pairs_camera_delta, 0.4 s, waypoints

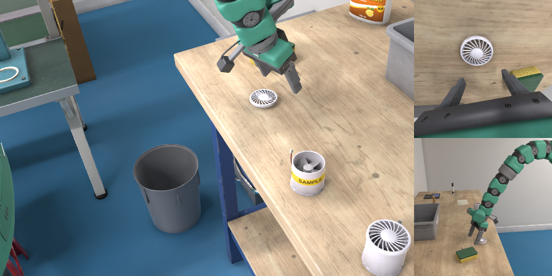R 156 -127 1003, 41 49 77, -62 -47 63, 81. Camera 621, -10 -74 -66

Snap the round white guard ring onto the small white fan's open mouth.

position x=-36 y=+29 z=-11 rotation rx=-0.6 ry=-0.2 rz=+0.3
